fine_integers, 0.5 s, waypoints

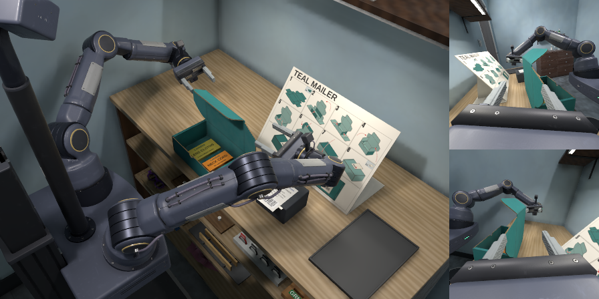R 551 -174 183, -13 99 -2, 97 14 21, 75. L 556 169 183, -15 -99 -3, -96 16 -21, 75. Base. Camera -127 -811 1043, 44 55 -71, 78 -63 -1
55116,-17350,18329,-10055,-14327,-12554,7499,55555,16893,18310,9904,-14457,12390,7487,0,0,0

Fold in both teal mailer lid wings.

51133,-14792,18174,-10117,-14336,-12597,7493,51557,14415,18179,9963,-14448,12441,7478,1,3,0
